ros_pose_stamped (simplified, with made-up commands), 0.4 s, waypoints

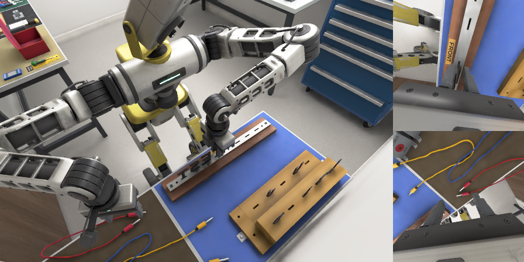R 363 -300 878, 0 0 -100, -44 -90 0, 66. L 313 32 798, 0 0 -100, 100 2 0, 22. Base. Camera 631 -213 1439, -53 29 -79, 56 82 -7
right_pose: {position: {x: 0.3634, y: -0.3003, z: 0.8778}, orientation: {x: 0.974, y: -0.226, z: 0.000, w: 0.002}}
right_gripper: {position: 0.0665}
left_pose: {position: {x: 0.3125, y: 0.0318, z: 0.7984}, orientation: {x: -0.701, y: -0.713, z: 0.000, w: 0.003}}
left_gripper: {position: 0.0220}
base: {forward: 0.0000, left: 0.0000, turn_left: 0.000}

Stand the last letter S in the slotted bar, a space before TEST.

right_pose: {position: {x: 0.3635, y: -0.3006, z: 0.8776}, orientation: {x: 0.974, y: -0.228, z: -0.001, w: 0.003}}
left_pose: {position: {x: 0.3125, y: 0.0318, z: 0.8084}, orientation: {x: -0.701, y: -0.713, z: 0.000, w: 0.003}}
base: {forward: -0.0001, left: 0.0000, turn_left: 0.000}
